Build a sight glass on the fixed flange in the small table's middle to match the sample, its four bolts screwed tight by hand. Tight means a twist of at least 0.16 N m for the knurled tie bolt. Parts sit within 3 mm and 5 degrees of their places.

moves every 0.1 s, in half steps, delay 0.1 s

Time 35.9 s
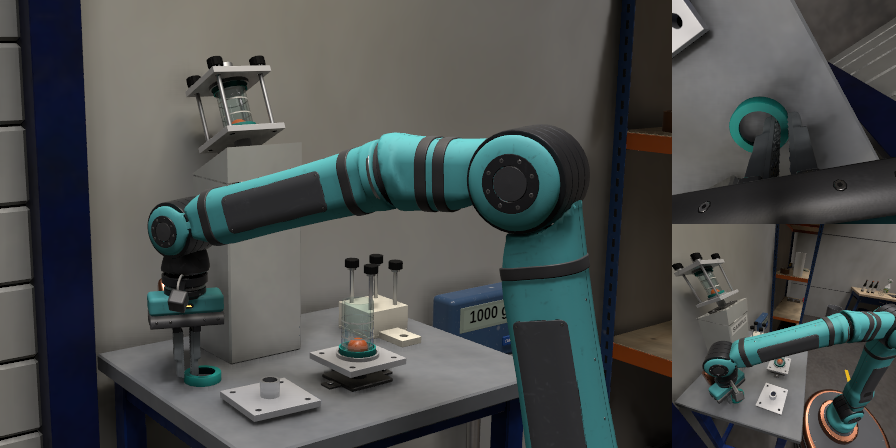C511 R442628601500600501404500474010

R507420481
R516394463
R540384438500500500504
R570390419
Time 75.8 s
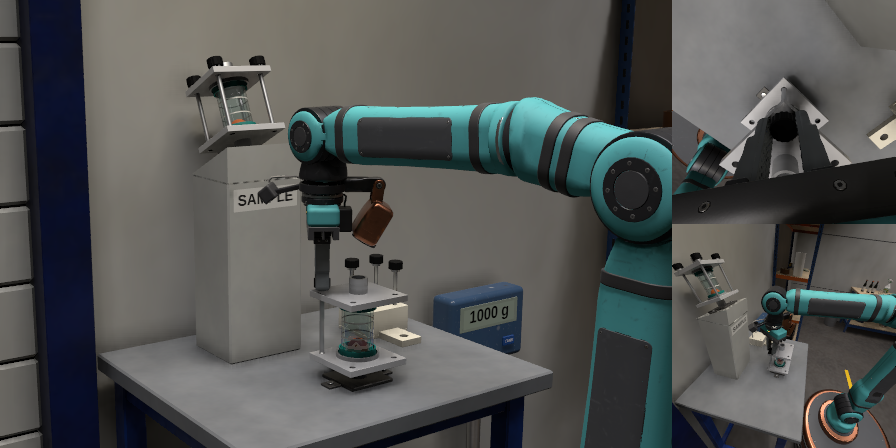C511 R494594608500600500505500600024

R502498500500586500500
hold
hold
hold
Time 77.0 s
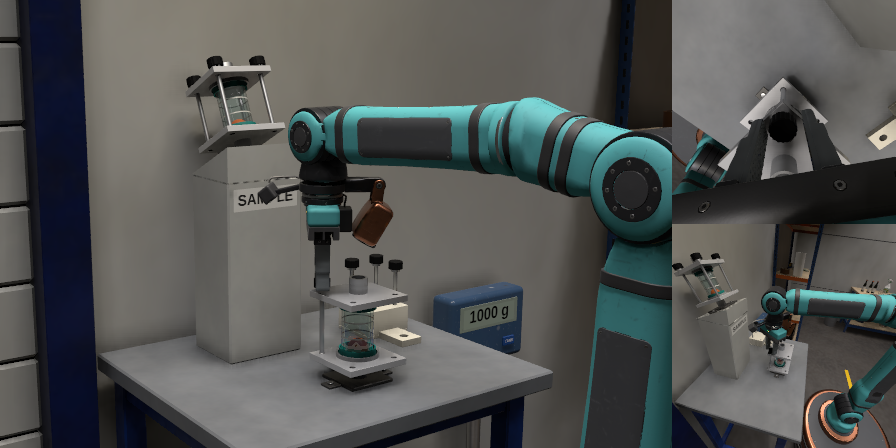C511 R494594608500600500484500599035

R503498499500362500500
R503498499500362500500
R501498499500362500500
R502498499500362500500
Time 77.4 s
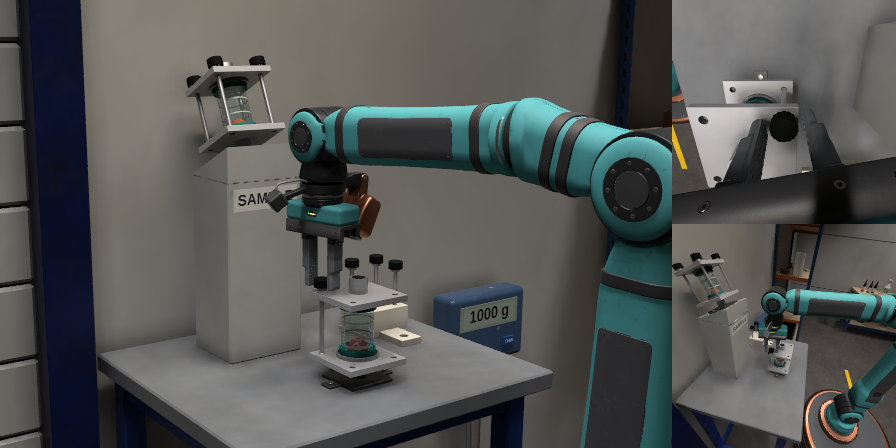C511 R494594608500600500418500558035

R501496497500362500500
R502496498500362500500
R502498498502362502500
R502498498502362502500
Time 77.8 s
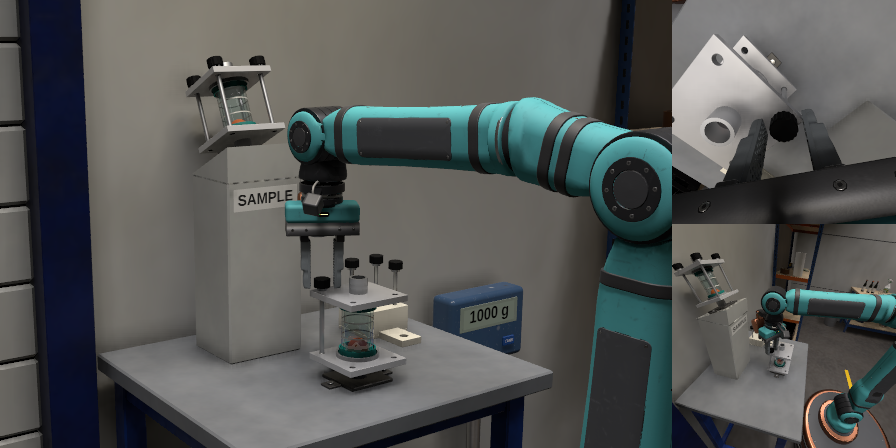C511 R494594608501600500402500481035

R503498499500362500500
R501498498500362500500
R501498499500362500500
R502498499500362500500
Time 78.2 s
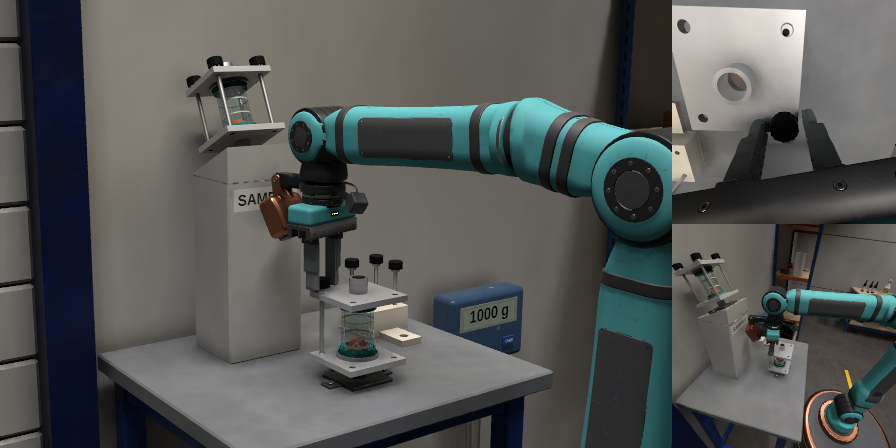C511 R494594608500600500445500417035

R502498499500362500500
R502498500500362500500
R502498498500362500500
R502496498500362500500
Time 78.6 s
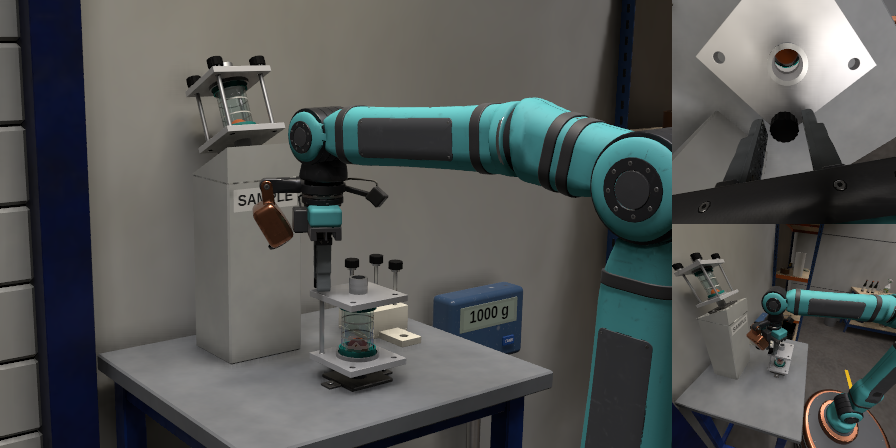C511 R494594608500600500522500402035

R501496498500362500500
R501498498500362500500
R501498499501362499500
R502498499502362499500
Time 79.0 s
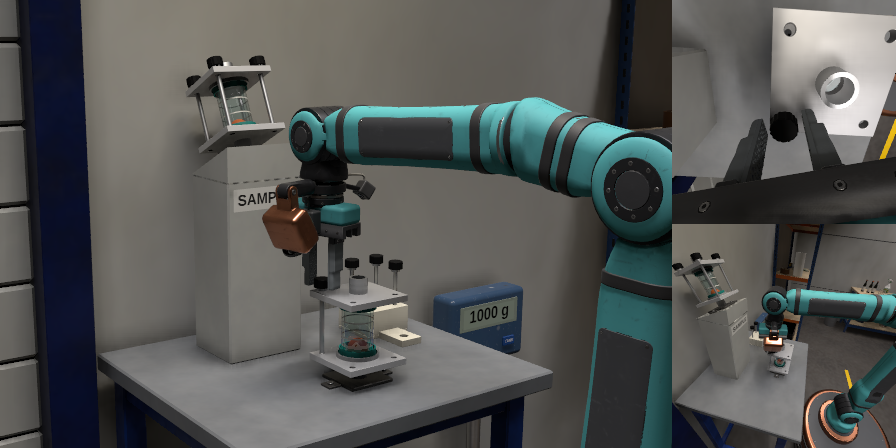C511 R494594608500600500585500447035

R501498497500362500500
R502498498500362498465
R502498498500418498500
R502498499500504500500
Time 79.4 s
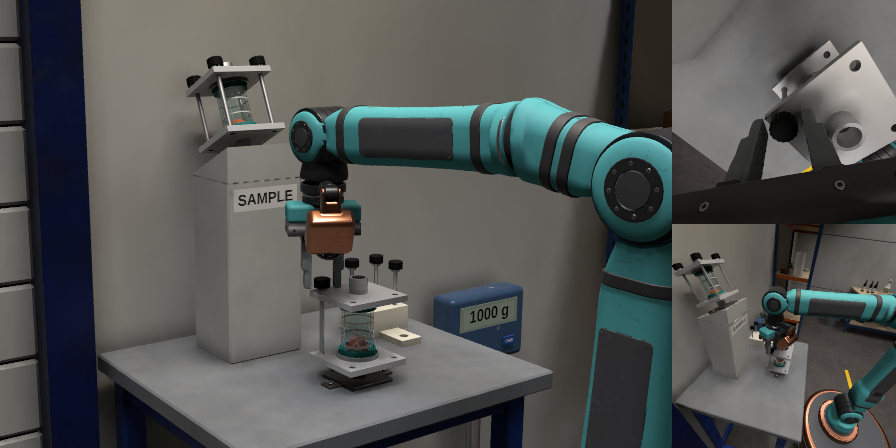C511 R494594608500600500597500524026

R503498499500582500500
R503498499500622500500
R502498498500636500500
R502498498500638500500
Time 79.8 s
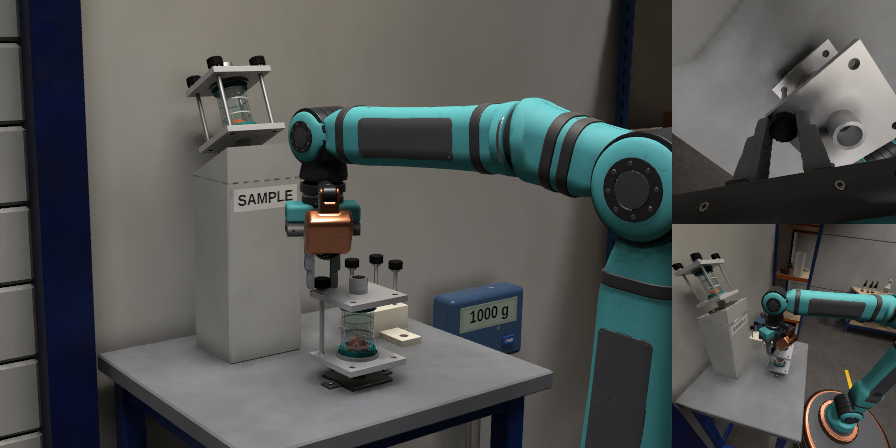C511 R494594608500600500600500503025

R502498498500640500500
R502498499500640500500
R502498499500640500500
R501498499500640500500
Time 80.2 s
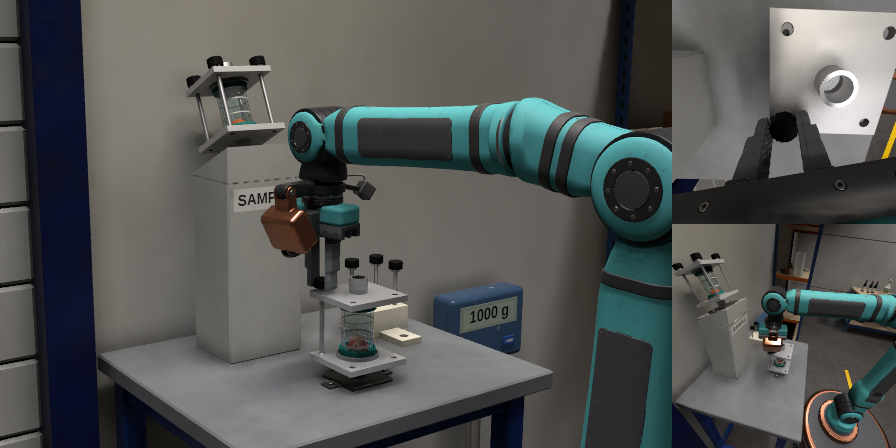C511 R494594608500600500571500430025

R501498498499640502500
R503498499499642502500
R502498498500642502500
R502498498500640502500
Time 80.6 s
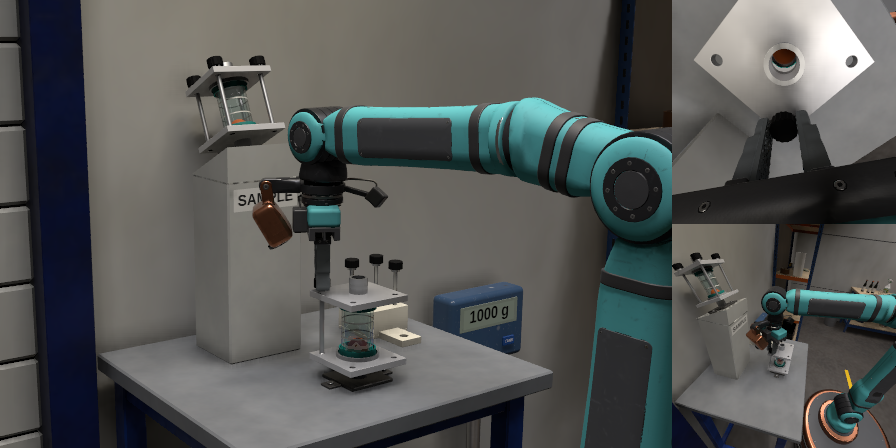C511 R494594608500600500498500400025

R502498500500640500500
R502498499500640500500
R502498499501640502500
R501498499501640501500
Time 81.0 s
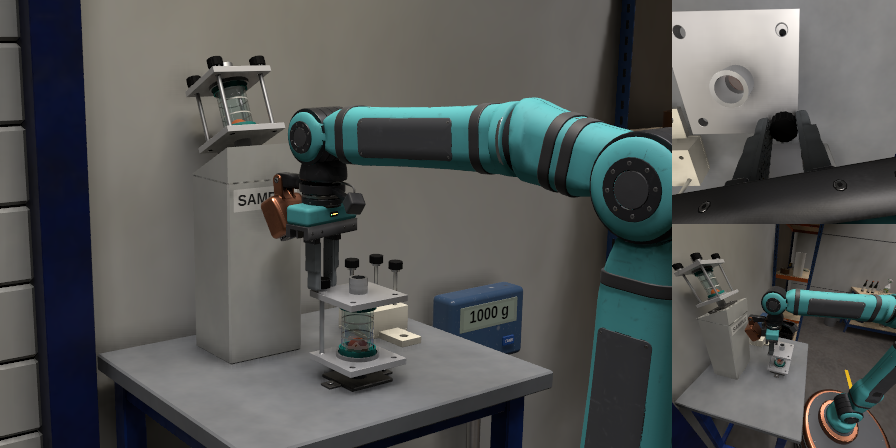C511 R494594608500600500426500433025

R501498498500640500500
R503498499500640500500
R502498498500640500500
R502498500500640500500
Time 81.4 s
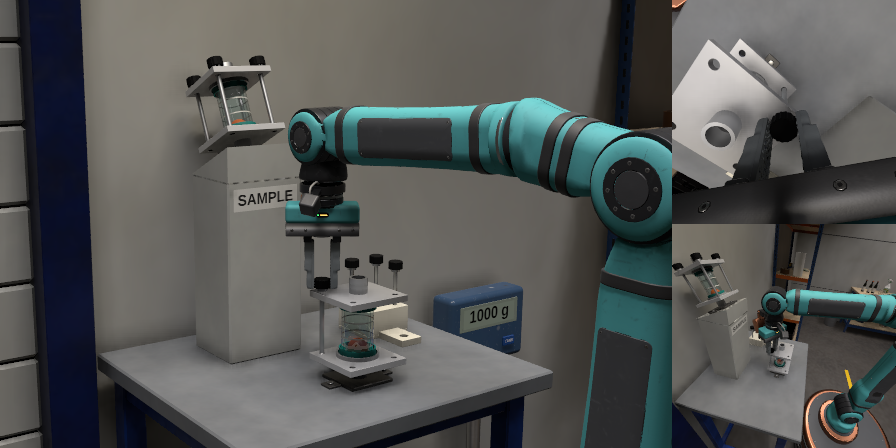C511 R494594608500600500400500508025

R502498499500640500500
R502498499500642500500
R502498499501642502500
R501498498502640501500
